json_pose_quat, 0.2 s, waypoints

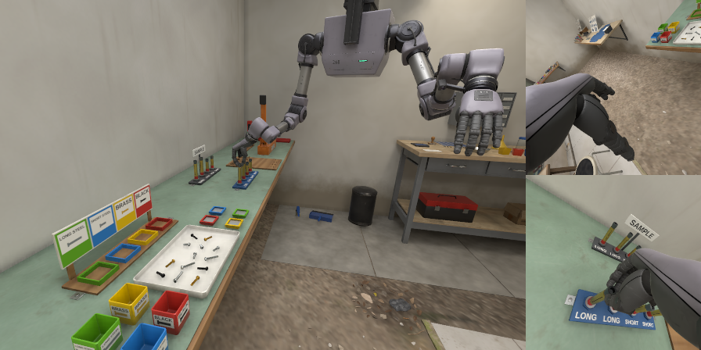R 373 -429 118, 1 1 -100, 6 -100 -1, 11, tips 14 33 123, 22 59 125, 5 58 124, -12 43 56, -28 40 50. L 593 425 353, 0 0 -100, -100 0 0, 96, tips 15 12 123, 26 -105 124, 5 -106 125, -16 -106 122, -40 -102 103. Base. Camera 1376 327 464, -81 -50 -31, -53 85 2
{"right": {"position": [0.373, -0.429, 0.118], "rotation": [0.005, -1.000, -0.029, -0.003], "gripper": 0.011, "thumb": [0.014, 0.033, 0.123], "index": [0.022, 0.059, 0.125], "middle": [0.005, 0.058, 0.124], "ring": [-0.012, 0.043, 0.056], "little": [-0.028, 0.040, 0.050]}, "left": {"position": [0.593, 0.425, 0.353], "rotation": [0.001, -0.707, 0.707, 0.000], "gripper": 0.096, "thumb": [0.015, 0.012, 0.123], "index": [0.026, -0.105, 0.124], "middle": [0.005, -0.106, 0.125], "ring": [-0.016, -0.106, 0.122], "little": [-0.040, -0.102, 0.103]}, "base": [0.000, 0.000, 0.000]}

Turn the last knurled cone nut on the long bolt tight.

{"right": {"position": [0.375, -0.427, 0.118], "rotation": [-0.001, -0.885, 0.465, 0.001], "gripper": 0.000, "thumb": [0.017, 0.050, 0.118], "index": [0.021, 0.050, 0.122], "middle": [0.005, 0.051, 0.121], "ring": [-0.012, 0.042, 0.056], "little": [-0.027, 0.040, 0.051]}, "left": {"position": [0.592, 0.425, 0.353], "rotation": [0.000, -0.707, 0.707, 0.000]}}
